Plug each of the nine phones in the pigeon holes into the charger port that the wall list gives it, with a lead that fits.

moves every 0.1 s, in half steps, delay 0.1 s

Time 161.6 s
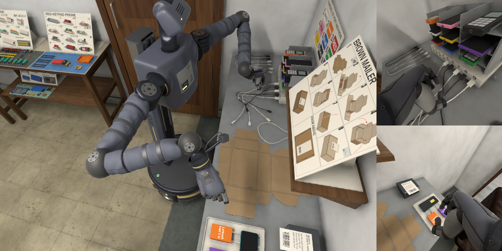C551 R521689332533594509527500404013t517528606i517567608m506543574r490540566l478539560e419662345 L596739519535591480452500413011t518471607i518435608m507456574r490460566l478461559e562662577

R498500499 L500500498 B500499542
B500499532
R496500499 B501499521
L500500498 B501499511
L501500496
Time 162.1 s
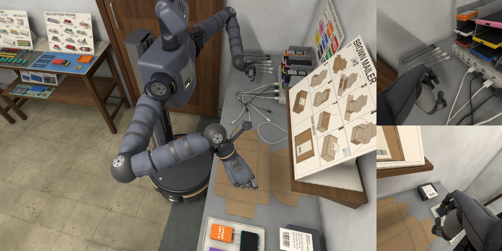C551 R541689343531594514541500409013t517528606i517567608m506543574r490540566l478539560e438662340 L588739538538591485465499406011t518471607i518435608m507456574r490460566l478461559e548662591

R500500498
hold
hold
hold
L522500522500498502500 B500500500
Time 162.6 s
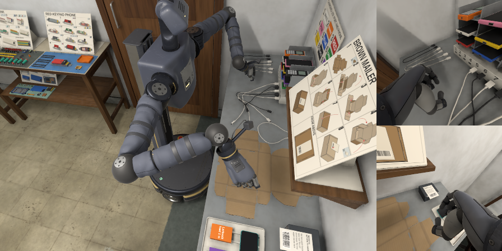C551 R542689343531594514542500409013t517528606i517567608m506543574r490540566l478539560e439662340 L588739538538591486465500406011t518471607i518435608m507456574r490460566l478461559e547662591

L544502547501498504500
L559502566501498504500
L565502575501496504500
L570502578503496505500
L572502578503496505500
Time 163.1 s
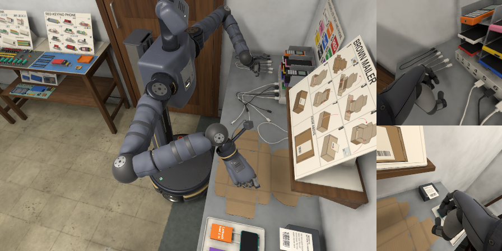C551 R542689343531594514542500409013t517528606i517567608m506543574r490540566l478539560e439662340 L600740551535593487468499405011t518471607i518435608m507456574r490460566l478461559e540661596

L569510576503496505500
L566520573501496504500
L550532556500498502500
L531536536502498501500
L514524515
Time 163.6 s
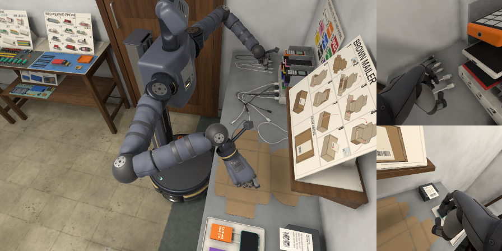C551 R542689343531594514542500409013t517528606i517567608m506543574r490540566l478539560e439662340 L617744570531594490470499404011t518471607i518435608m507456574r490460566l478461559e540662596

hold
hold
hold
L507510496506502499500
L517520492513506495500
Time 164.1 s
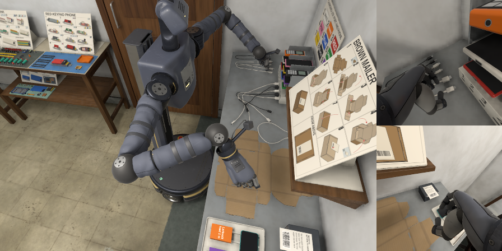C551 R542689343531594514542500409013t517528606i517567608m506543574r490540566l478539560e439662340 L619747572531595491471500404011t518471607i518435608m507456574r490460566l478461559e542662595

L520528489517506494500
L516530490515506494500
L509530494509504496500
L503528497
L498518492502500500500
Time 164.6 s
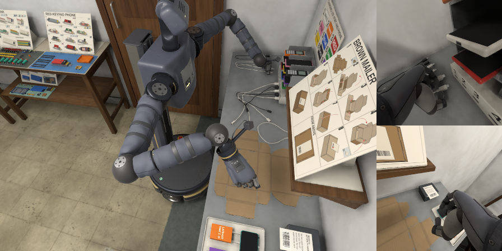C551 R542689343531594514542500409013t517528606i517567608m506543574r490540566l478539560e439662340 L623754570535594500467513407011t518471607i518435608m507456574r490460566l478461559e550665589

L494506485
L493502479
L493502479498500500500t499501500
L498502492492498502500
L501504506487496505500t499502501
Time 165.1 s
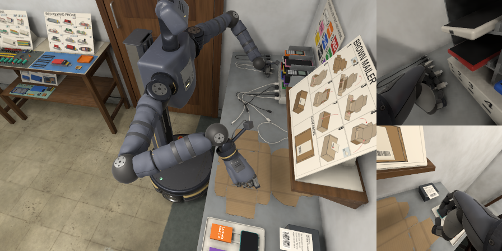C551 R542689343531594514542500409013t517528606i517567608m506543574r490540566l478539560e439662340 L622757567535594501467513407009t518470606i518435608m507456574r490460566l478461559e552666587

L502508510483496506500
L501510506483496506500
hold
L503508503496498501500
hold
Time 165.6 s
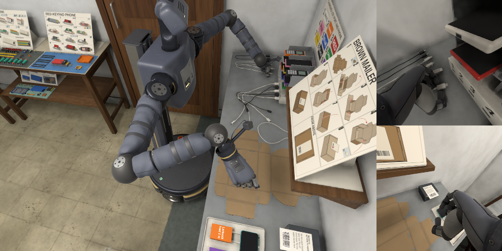C551 R542689343531594514542500409013t517528606i517567608m506543574r490540566l478539560e439662340 L622757567531594490469500405011t518471606i518435608m507456574r490460566l478461559e550665589

L500508502
Lt500497501i500504500
Lt500495500i500505500
L500508502500500502500
Li501505500
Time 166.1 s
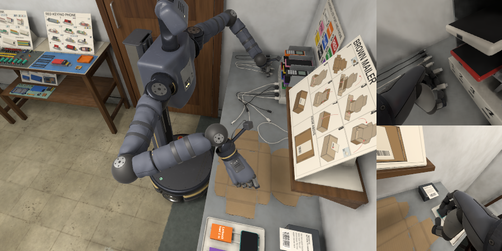C551 R542689343531594514542500409013t517528606i517567608m506543574r490540566l478539560e439662340 L622757567532594489470499405006t518468606i518439607m507456574r490460566l478461559e549665589

hold
Lt500498501i501504501
Lt500496498i500505498m500500499r500500499l501500499
Lt501488494i502511493m500500497r500500497l501500497
L500508500500500498500t502483489i503516488
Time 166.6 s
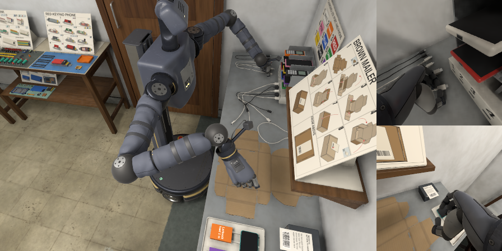C551 R542689343531594514542500409013t517528606i517567608m506543574r490540566l478539560e439662340 L623757567531594489470499405002t518466606i518442608m507456573r490460565l479461559e550665589

L498508500497500488500m500500497r500500497l501500497
L500508500493500479500t501481489i503518489m500500497r500500497l501500498
L500508500492500473500m500500497l500500498
L500510500492502473500m500500497r500500497l500500498
L500510500493502477500
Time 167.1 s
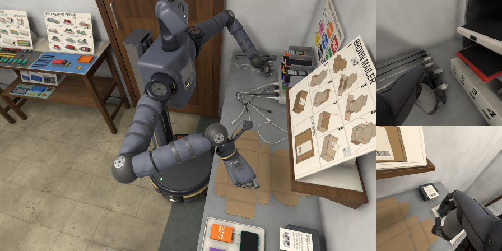C551 R542689343531594514542500409013t517528606i517567608m506543574r490540566l478539560e439662340 L623757567546587486470500405002t519466606i519442607m507456568r490460561l479461555e547666591

L500506500492500485500m500500497r500499497l500499498
L502488500498500500500
L502468500503500514500t502480489i504519488m500500497l500499498
L502454501507500519500t501482490i503518489m500499498r499499498
L500454500506500517500t501486493i503514492m500499498l500499498
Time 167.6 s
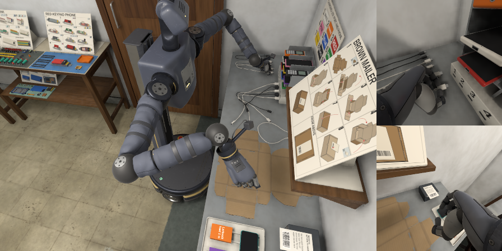C551 R542689343531594514542500409013t517528606i517567608m506543574r490540566l478539560e439662340 L623753567548586484470499405001t518465606i518443608m507456564r491459558l479460552e544666593

L500472498503500512500t500491495i502510494m500499498
L500490500501500504500r500499499l500499499
Lr500498499
hold
hold
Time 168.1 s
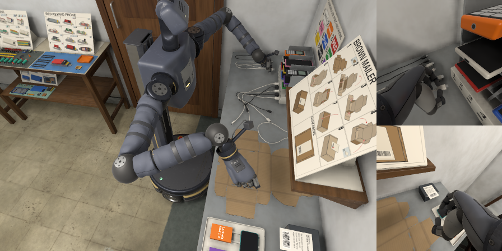C551 R542689343531594514542500409013t517528606i517567608m506543574r490540566l478539560e439662340 L623748567542590486470499405002t518466606i519443609m507455562r490457555l478458550e543664594

hold
L485500495500512500500
L469498491500524502500
L458498487500532502500t501489495i502511494m500500501
L453496484500536502500t501490495i502510494
L451498485500538502500
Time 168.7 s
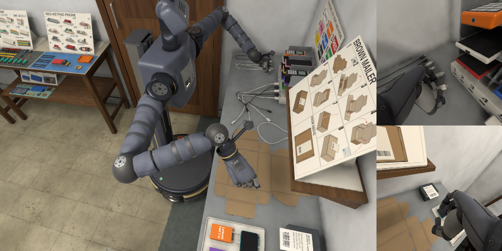C551 R542689343531594514542500409013t517528606i517567608m506543574r490540566l478539560e439662340 L617748565539590481456500410002t518466606i519443609m507455562r490457555l478458550e537663598

L451498485502538501500
L451498485502538500500
L451496485500538500500
L449498485500538502500t501489495e436498517
L451498485500538502500t501490495e436500517
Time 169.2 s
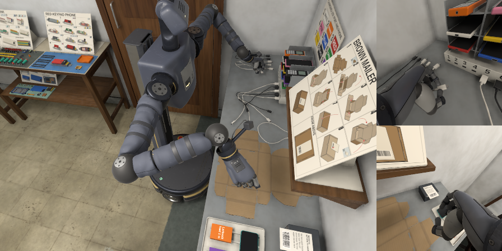C551 R542689343531594514542500409013t517528606i517567608m506543574r490540566l478539560e439662340 L604747561529591470428500431002t518466606i519443609m507455563r490457555l478458550e521662605

L453500484500538502500e442500514
L454504486500538502500e449496510
L452506489502538501500
L452504489502538500500
L454504488500538500500
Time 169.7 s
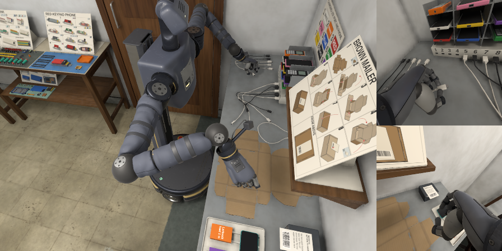C551 R542689343531594514542500409013t517528606i517567608m506543574r490540566l478539560e439662340 L590748557516592464408500461002t518466606i519443609m507455563r490457555l478458550e507661608

L456504488500538502500e476480502
L454506488502538501500e480482501
L456506488502538500500e484486500
L458516489500536500500e496490499
L463526490500530500500e508496498
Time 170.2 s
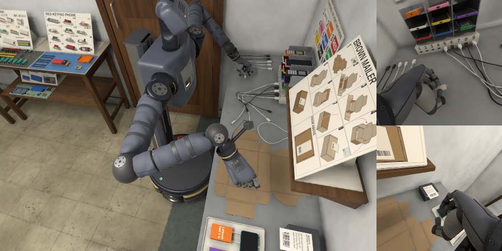C551 R542689343531594514542500409013t517528606i517567608m506543574r490540566l478539560e439662340 L577749553502593462400500495002t518466606i519443609m507455563r490457555l478458550e500657609

Re500502502 L478536493502518500500e508514500
Re500498500 L493538497e504530501
L500524500500502500500e504522499
L498510500e502508500
Le502500500
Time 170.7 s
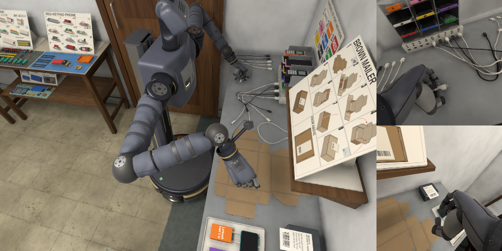C551 R542689343531594514542500409013t517528606i517567608m506543574r490540566l478539560e439662340 L572757552497593463401501510002t518466606i519443609m507455563r490457555l478458550e501660609

Le502500500
Le500502500
hold
Lt501489495
Lt501491496i501509495
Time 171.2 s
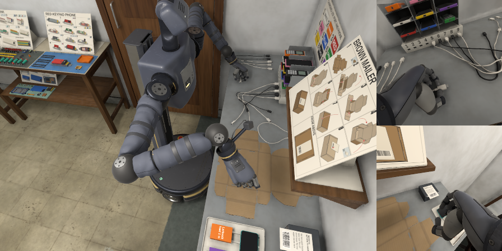C551 R542689343531594514542500409013t517528606i517567608m506543574r490540566l478539560e439662340 L572757552497593463401501510002t518466606i519443608m507455563r490457555l478458550e501660609

Lt500497499i500503499
Lt500501500i500499500
Lt500502500i500498500
Lt500504500i500496500
Lt500505500i500495500
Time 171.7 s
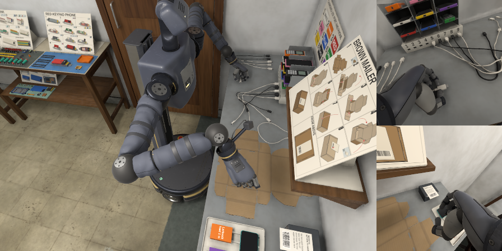C551 R542689343531594514542500409013t517528606i517567608m506543574r490540566l478539560e439662340 L572757552497593463401501510004t518467607i519442609m507455563r490457555l478458550e501660609

Lt499508500i499491499m500501505r500502504l501502502
Lt499507500i498491499m500501506r500501503l500502505
Lt499506500i499496499m500500506r500502507l500501504
Lm500500506r500501503l500501506
Li500502500m500501505r500503504
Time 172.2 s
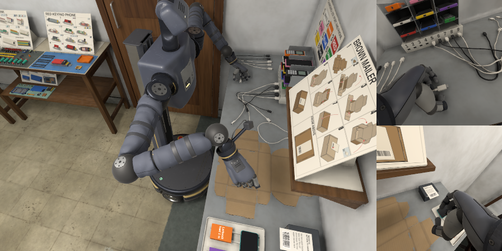C551 R542689343531594514542500409013t517528606i517567608m506543574r490540566l478539560e439662340 L572757552497593463401500510018t517476606i517431607m507456568r490458559l478460554e501660609

Lt499500500r500501503l501501504
Lm499500502r500500502
Lt499499500r500500502
Lt499498500m500500501r500500502
hold
Lt500498501r500499501
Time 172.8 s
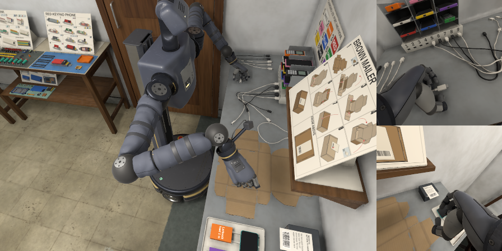C551 R542689343531594514542500409013t517528606i517567608m506543574r490540566l478539560e439662340 L572757552497593463401500510016t517475606i517433607m506457574r490460566l479461559e501660609

hold
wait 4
L502498500t500499500
Re500500502 L502476500e492484500
L502452501500498500500t500499500e485464499
L510434508498490500500t501499500e481456498
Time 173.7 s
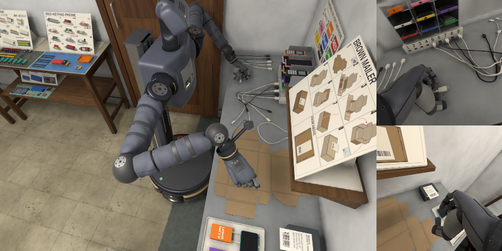C551 R542689343531594514542500409013t517528606i517567608m506543574r490540566l478539560e439662340 L572753552497593463400500510014t517474607i517433607m506457574r490460566l479461559e501659609

L522430513498482500500
L532448521496472501500t500499500
L539474526496466499500
L543490527496464499500
L541496527496464499500
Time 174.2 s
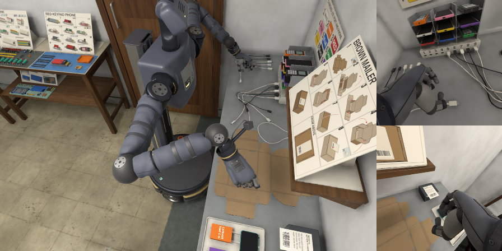C551 R542689343531594514542500409013t517528606i517567608m506543574r490540566l478539560e439662340 L580741557505592460401500487013t517473607i517433607m506457574r490460566l479461559e495654609

L541498527496464499500
L541500527496464499500
L541500525498464499500
L541500525498464499500
L543500525497464497500
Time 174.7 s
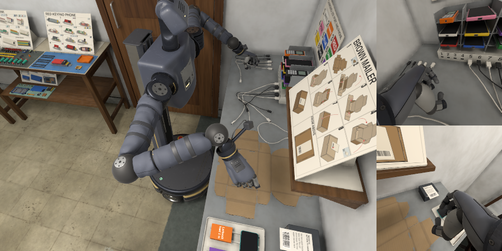C551 R542689343531594514542500409013t517528606i517567608m506543574r490540566l478539560e439662340 L592740564519590461411500455013t517473607i517433607m506457574r490460566l479461559e496664609

L541500525497464497500
L541500525497464497500
L541500527497464497500
L543500525498464499500
L543500525498464499500e562486492
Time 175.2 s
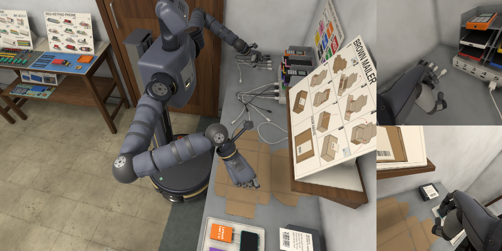C551 R542689343531594514542500409013t517528606i517567608m506543574r490540566l478539560e439662340 L603740571534588467431500428013t517473607i517433607m506457574r490460566l479461559e505668608

L541500525499464496500e565480489
L541504525499464496500e565480487
L541512525499464496500e568484482
L540520523499466496500
L533528519499472496500
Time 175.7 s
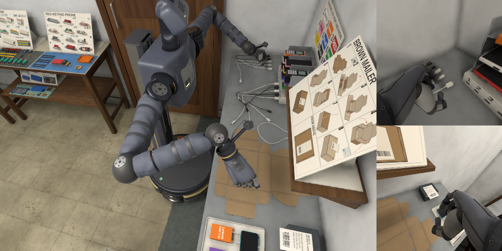C551 R542689343531594514542500409013t517528606i517567608m506543574r490540566l478539560e439662340 L615742579546586479458500409013t517473607i517433607m506457574r490460566l479461559e522663605

L524534515500480498500
L512522509500488500500
hold
L500500500
hold
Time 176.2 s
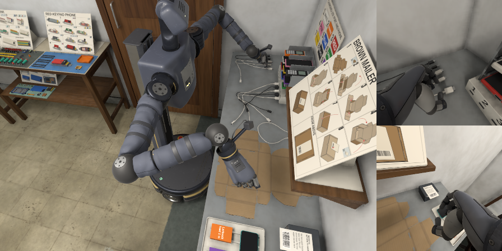C551 R542689343531594514542500409013t517528606i517567608m506543574r490540566l478539560e439662340 L620747582549586485471500404013t517473607i517433607m506457574r490460566l479461559e533662600

L501504498
L515522494504500499500
L528542489505498497500e552512469
L524550488e548520468
L511544493502498500500e530522479
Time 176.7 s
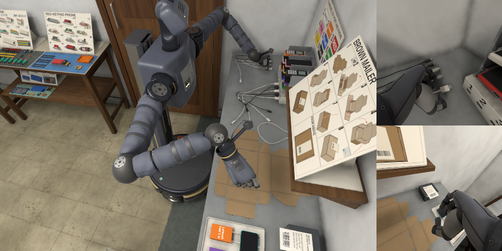C551 R542689343531594514542500409013t517528606i517567608m506543574r490540566l478539560e439663340 L624754580550585487471503404013t517473607i517433607m506457574r490460566l479461559e539663597

L502524500502500500500e518508488
Le509502494
hold
Lt498501501
Lt498498501i500504500
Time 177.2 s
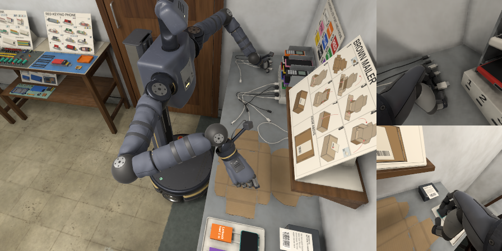C551 R542689343531594514542500409013t517528606i517567608m506543574r490540566l478539560e439662340 L625757579551585488471503404012t519472605i517433607m506457574r490460566l479461559e543665594

L499508502502500500500t499497501
L500508502504500499500t499496501i501505500
L500508502504500501500i501505500
L501508504i500505500
Lt498498501i500505500
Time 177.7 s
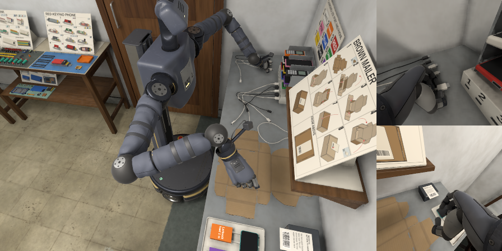C551 R542689342531594514542500409013t517528606i517567608m506543574r490540566l478539560e439662340 L625757579551585489471505404006t519469605i518439608m506457574r490460566l479461559e544666593

Lt498499500i500503499
Lt499491496i502509494m500500497r500500497l500499498
L501504504t500484492i503515490l501500497
L499486504t501483491i504517489m500500497r500500497l501500497
L499464504498500500500t500481490i503519488m500500497r500500497l501500497
L500452502t501482491i503518489m500500497r500500497
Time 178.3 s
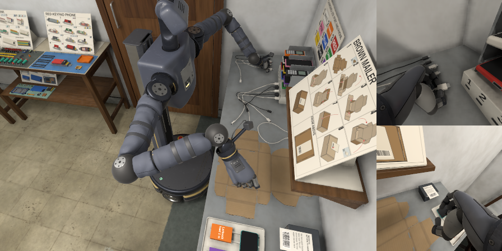C551 R542689343531594514542500409013t517528606i517567608m506543574r490540566l478539560e439662340 L624756579551586489471505404004t519467606i519441608m507457571r490460563l479461557e543665594

L498456500498500500500t500487493i503514492m500500497r500500497l500500498
L500474498t499491496i501510495m500500497r500500497l500500498
Lm500500497l500499498
Lm500500497r500499497l500499498
Lm500500497
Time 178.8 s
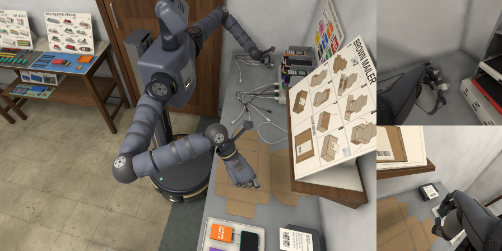C551 R542689343531594514542500409013t517528606i517567608m506543574r490540566l478539560e439662340 L624748579550586488471504404004t518467606i518441608m507457567r491460559l479461553e538663597

hold
Lm500499498r499499499l500499499
hold
hold
Lt501491495m500499500r500498499l500499499
L498496499
